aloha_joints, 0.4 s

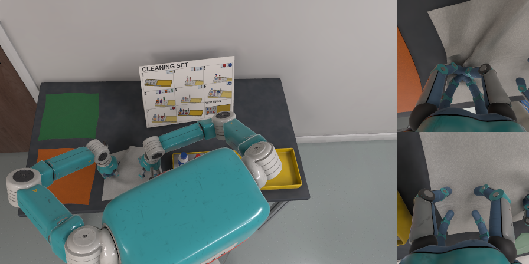R joints 50 20 -74 99 50 -82 63, 339 -13 821, 5 13 -99, 92 38 10, 57, tips 0 -35 123, 35 0 123, 0 35 123, -35 0 123. L joints 69 37 -95 93 -101 57 4, 402 125 812, -6 -12 -99, 37 -92 9, 0, tips 0 6 118, 8 0 119, 0 -6 118, -4 0 117. Torso joints 521. Base. Camera -194 159 2167, 39 -29 -87, -48 -87 8
[1.197, 0.647, -1.657, 1.627, -1.762, 0.990, 0.063, 0.00, 0.000, 0.006, 0.118, 0.008, 0.000, 0.119, 0.000, -0.006, 0.118, -0.004, 0.000, 0.117, 0.875, 0.346, -1.293, 1.736, 0.867, -1.430, 1.100, 0.45, 0.000, -0.035, 0.123, 0.035, 0.000, 0.123, 0.000, 0.035, 0.123, -0.035, 0.000, 0.123, 0.521, 0.000, 0.000, 0.000]

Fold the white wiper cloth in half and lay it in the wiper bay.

[1.197, 0.647, -1.657, 1.627, -1.762, 0.990, 0.063, 0.00, 0.000, -0.015, 0.100, -0.025, 0.000, 0.086, 0.000, 0.025, 0.087, 0.024, 0.000, 0.089, 0.874, 0.340, -1.294, 1.726, 0.865, -1.426, 1.097, 0.51, 0.000, -0.039, 0.123, 0.039, 0.000, 0.123, 0.000, 0.039, 0.123, -0.039, 0.000, 0.123, 0.521, 0.000, 0.000, 0.000]
